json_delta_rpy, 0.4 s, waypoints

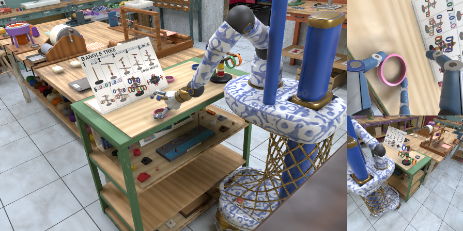R 355 410 896, 79 20 -57, 49 -77 41, 88, tips 0 -54 146, 50 29 147, -40 20 147. Base. Camera -625 1105 1560, 67 -53 -51, -65 -75 -7

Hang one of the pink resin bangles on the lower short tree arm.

{"arm": {"position": {"x": 7.5, "y": -13.3, "z": 30.8}, "grip": 0.51, "thumb": {"thumb_x": 0.0, "thumb_y": 7.7, "thumb_z": -0.6}, "index": {"index_x": 0.2, "index_y": 0.2, "index_z": 0.0}, "middle": {"middle_x": 9.4, "middle_y": -12.0, "middle_z": -2.7}}, "base": {"forward": 0.0, "left": -0.1, "turn_left": 0.0}}
